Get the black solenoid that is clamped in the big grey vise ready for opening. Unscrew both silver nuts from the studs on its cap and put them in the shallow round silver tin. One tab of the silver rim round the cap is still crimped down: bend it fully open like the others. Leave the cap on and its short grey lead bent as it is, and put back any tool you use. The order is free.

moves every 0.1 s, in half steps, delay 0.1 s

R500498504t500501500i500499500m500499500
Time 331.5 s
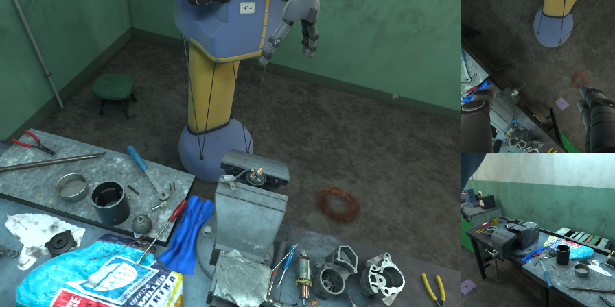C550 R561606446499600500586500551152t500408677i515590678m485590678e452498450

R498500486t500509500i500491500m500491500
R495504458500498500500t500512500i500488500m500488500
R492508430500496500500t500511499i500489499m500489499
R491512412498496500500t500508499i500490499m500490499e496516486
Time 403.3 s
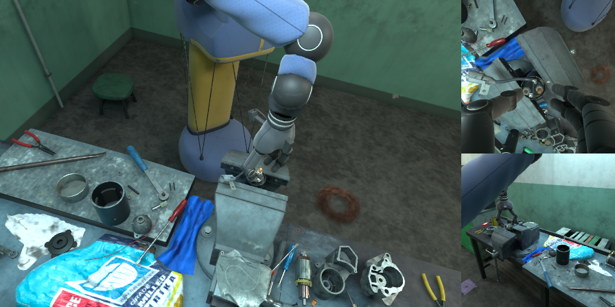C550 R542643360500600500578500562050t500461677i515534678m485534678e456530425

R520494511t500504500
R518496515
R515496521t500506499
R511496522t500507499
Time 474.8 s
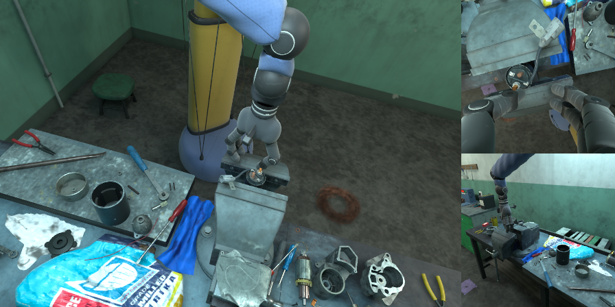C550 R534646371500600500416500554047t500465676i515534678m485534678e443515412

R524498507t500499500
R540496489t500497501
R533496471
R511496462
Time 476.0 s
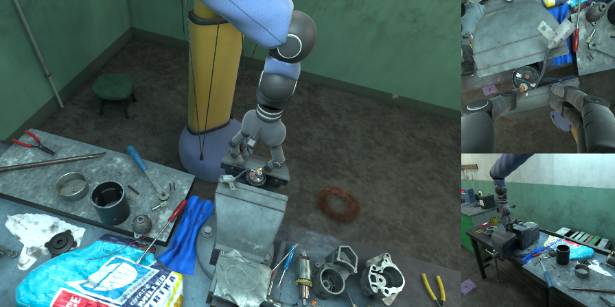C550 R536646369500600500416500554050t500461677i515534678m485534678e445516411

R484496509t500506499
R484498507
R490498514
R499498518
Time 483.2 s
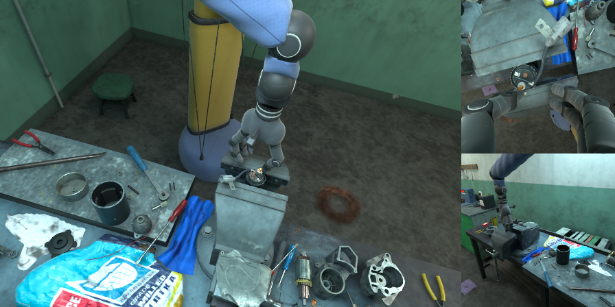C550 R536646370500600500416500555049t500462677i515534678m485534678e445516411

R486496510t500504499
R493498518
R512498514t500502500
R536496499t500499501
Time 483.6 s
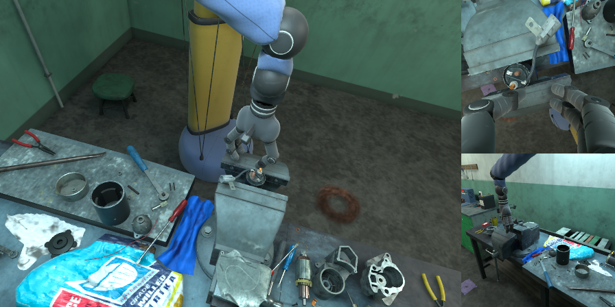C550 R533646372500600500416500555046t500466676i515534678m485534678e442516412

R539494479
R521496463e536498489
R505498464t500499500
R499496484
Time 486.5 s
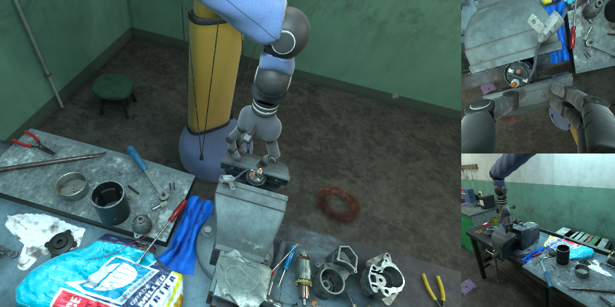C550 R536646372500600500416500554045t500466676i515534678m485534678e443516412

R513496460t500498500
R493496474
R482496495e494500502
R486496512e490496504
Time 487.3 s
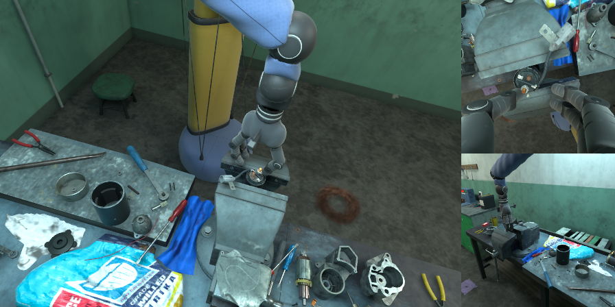C550 R537646368500600500416500554051t500460677i515534678m485534678e446515411

R487496516t500506499
R484496511t500506499
R482498507t500506499
R490498514
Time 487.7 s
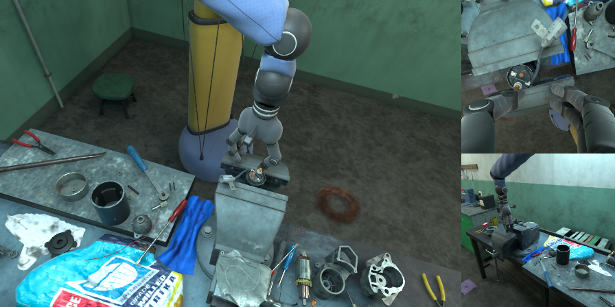C550 R534646371500600500416500554047t500465676i515534678m485534678e443515412

R499498518
R522496509t500500499
R538496491t500497500
R533496473t500497501
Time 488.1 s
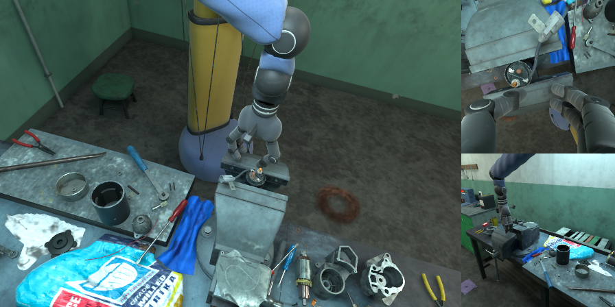C550 R536646372500600500416500554045t500467676i515534678m485534678e443515412

R513496460
R495496474
R482496495
R486494512
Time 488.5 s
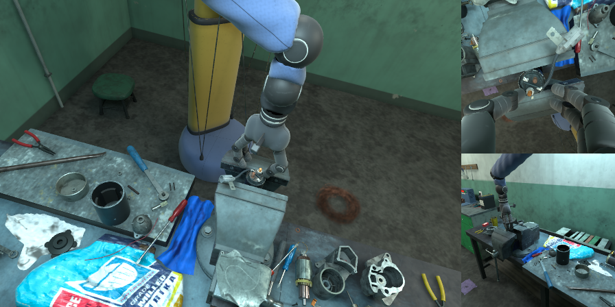C550 R538646365500600501416500554048t500464677i515534678m485534678e449516410

R495496518
R497498520
R495498520t500504499
R491498518t500505499
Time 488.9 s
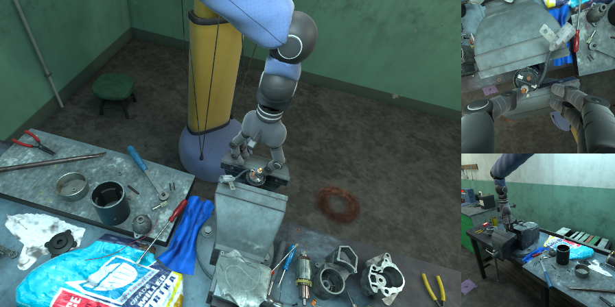C550 R537645368500600500416500554051t500461677i515534678m485534678e446516411

R487498516t500506498e490496504
R484496511e490496504
R482496507t500506499
R490498514
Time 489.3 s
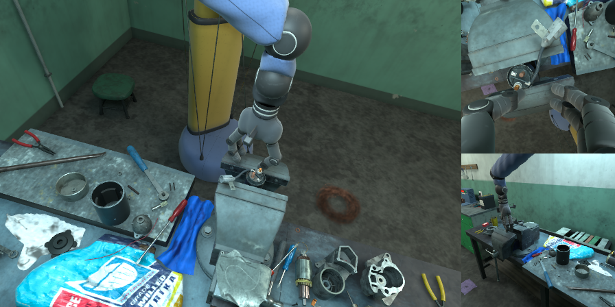C550 R534645371500600500416500554047t500465676i515534678m485534678e443515412

R499498518
R522498509t500499500
R538496491t500497500
R533496473t500497501
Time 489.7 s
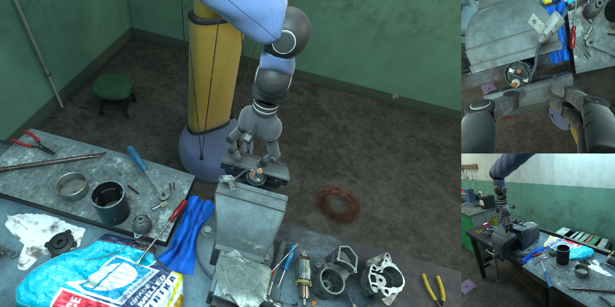C550 R536646372500600500416500554045t500466676i515534678m485534678e443515412

R513496460
R491492470
R478488489
R484492507
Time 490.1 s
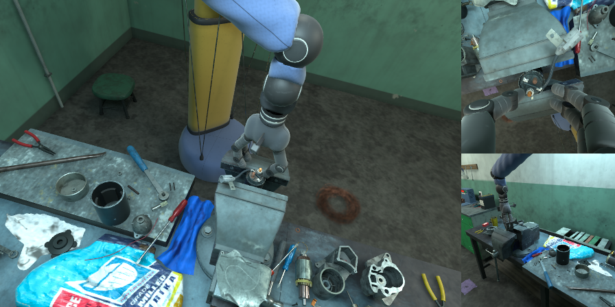C550 R537645365500600501416500554048t500464677i515534678m485534678e448515410

R499500518
R503502522t500503499
R499500524t500505499
R493500522
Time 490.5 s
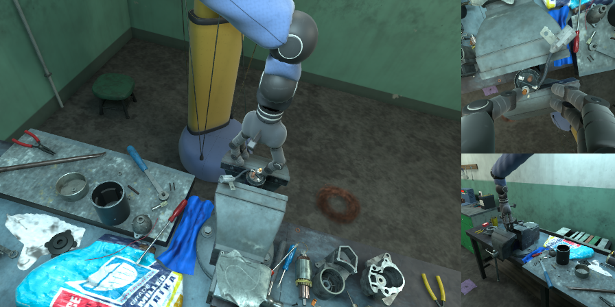C550 R537645367500600500416500554051t500460677i515534678m485534678e446515411

R487498520t500506498
R482498513t500506498
R480498509t500506499
R490498514e496496502
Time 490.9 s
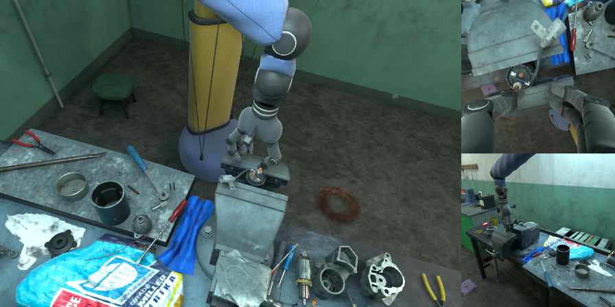C550 R534645371500600500416500554048t500464676i515534678m485534678e443516412

R499496516e502494500
R524496505t500499500e520502493
R542496487t500497501
R533492467
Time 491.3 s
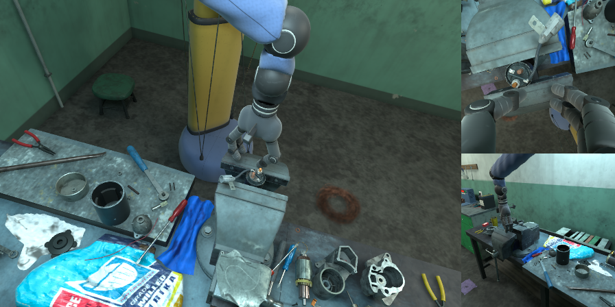C550 R536645372500600500416500554045t500466676i515534678m485534678e443515412

R507490454
R487490472
R480494497
R490498514
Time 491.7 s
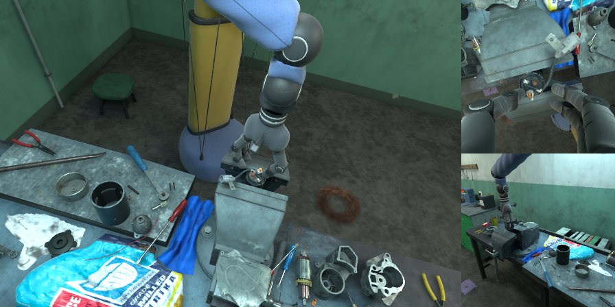C550 R537644364500600501416500554048t500464677i515534678m485534678e448515410

R501502520
R503504524t500503499
R499502524t500504499
R493500522t500505499
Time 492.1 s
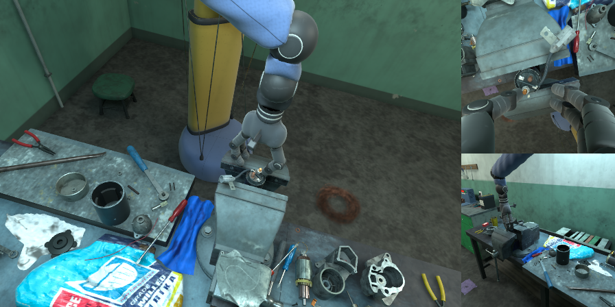C550 R537645367500600500416500554051t500461677i515534678m485534678e446515411

R487498520t500506499
R482496513
R480496509t500506499
R488498514t500504499
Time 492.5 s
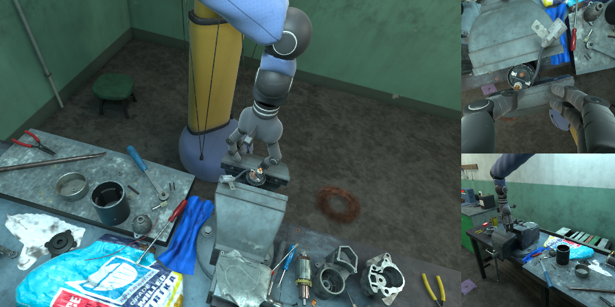C550 R534645371500600500416500554048t500464677i515534678m485534678e443516412

R497498518t500504499
R524498505t500500499e528498491
R544496485t500498501
R535492465t500497501
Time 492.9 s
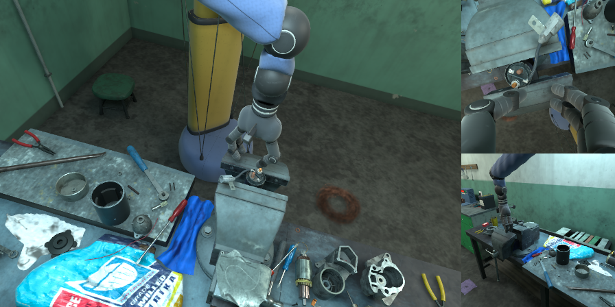C550 R536645371500600500416500554045t500467676i515534678m485534678e443515412

R507490456
R493490470
R494492490
hold
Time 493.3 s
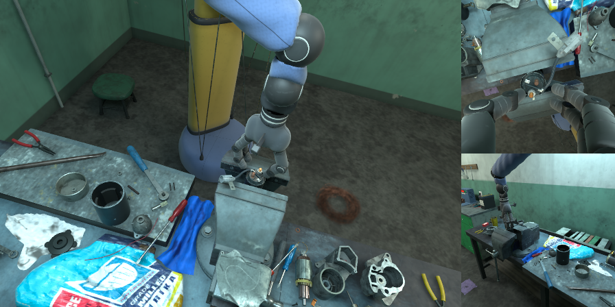C550 R538644364500600501416500554047t500465677i515534678m485534678e449515410

R502496504
R502498504
R494498506
R488498510
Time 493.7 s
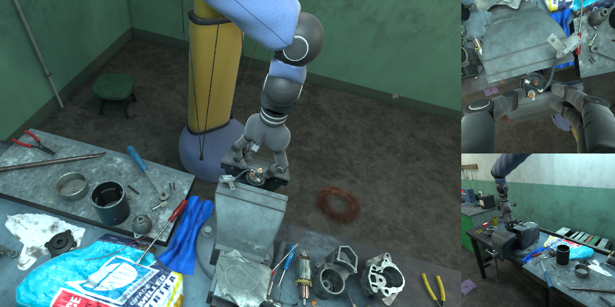C550 R538644364500600500416500554047t500465677i515534678m485534678e449515410

R491500516
R499502520
R501502524
R499500524
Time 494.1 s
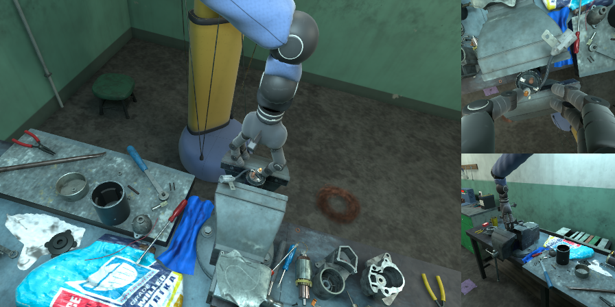C550 R537645366500600500416500554050t500461677i515534678m485534678e446515411

R493498522t500504499
R487498520t500505499
R482498513
R480498509t500505499
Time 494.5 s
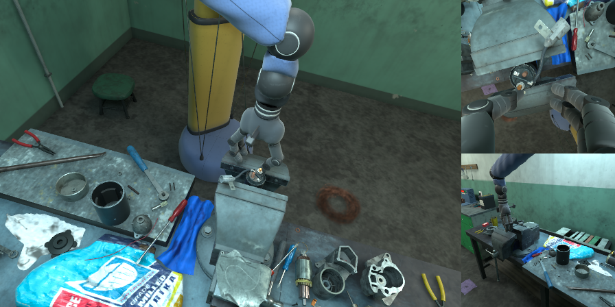C550 R535645370500600500416500554050t500462677i515534678m485534678e444515411

R488496512
R499496516
R524498505t500500501e528498491
R544496487t500498500
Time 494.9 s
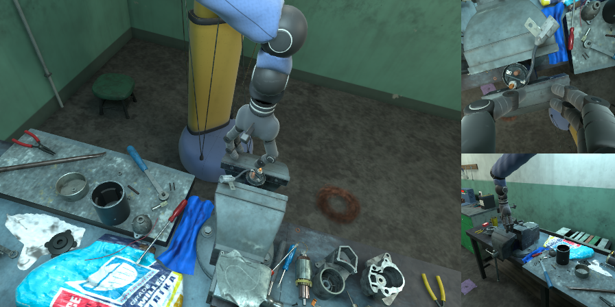C550 R533645372500600500416500554045t500466676i515534678m485534678e441516412

R535492467t500498500
R505490456
R485490469
R480494495
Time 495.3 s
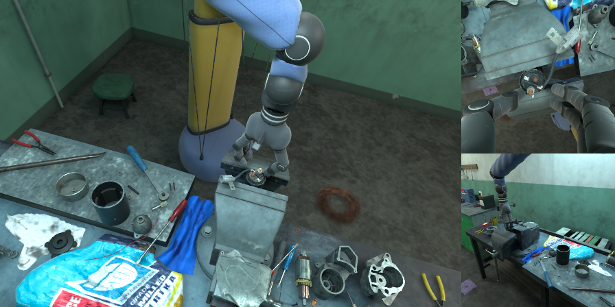C550 R538644364500600500416500554047t500464676i515534678m485534678e449515410

R490500514
R501502522
R505502524t500502500
R499500524t500504500
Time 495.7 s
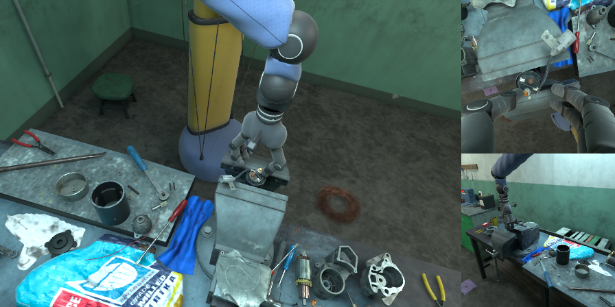C550 R537645366500600500416500554051t500461677i515534678m485534678e446515411

R491498522
R487498520t500505500
R482498513
R480498509t500506499
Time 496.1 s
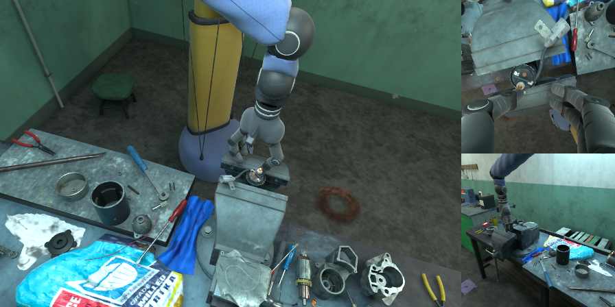C550 R535645370500600500416500554050t500462677i515534678m485534678e444515411

R488498514
R499498516
R524496505t500499500e528500491
R544496487t500498500e551498484
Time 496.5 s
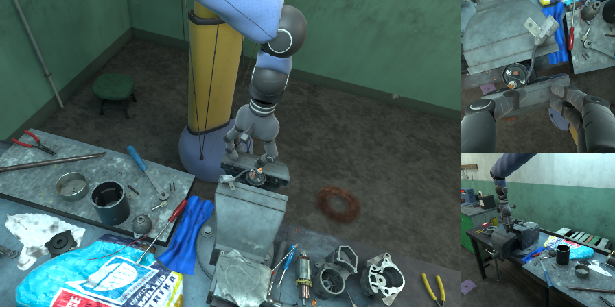C550 R533645372500600500416500554045t500467676i515534678m485534678e441516412

R535492465t500497500e546500485
R507490454e524502493
R485492471e500502500
R480494497
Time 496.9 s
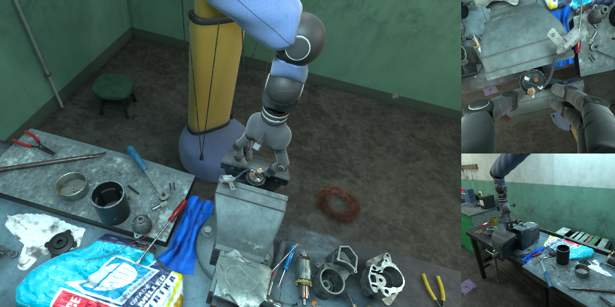C550 R538644364500600501416500554048t500464676i515534678m485534678e449515410

R489498516
R501502522
R503502524
R499500522t500504500
